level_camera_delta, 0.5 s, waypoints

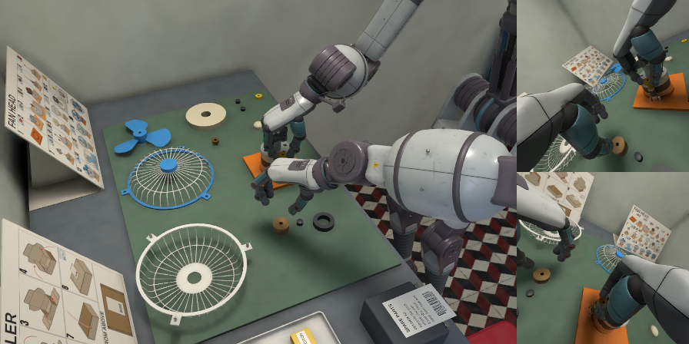R 47 737 866, 1 100 -3, -100 1 -7, 6, tips 22 38 153, 24 75 154, 9 54 81. L 36 741 700, -19 98 9, 89 21 -41, 44, tips 21 -26 153, 34 -90 154, 9 -90 154. Base. Camera 844, -1 68 73, 100 2 0

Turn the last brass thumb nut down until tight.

R500500500501503500494t502516495i503485495m500501497 L500500502500500500499t500500499m500500500 B500500500
